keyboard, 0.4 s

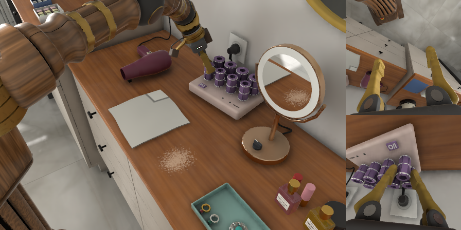R 100 526 811, 40 91 5, -14 0 99, 31. L -591 347 730, 0 100 0, -97 0 23, 100. Camera 622, -2 68 73, 100 4 0

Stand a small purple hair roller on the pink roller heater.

R> a2 s1 x31
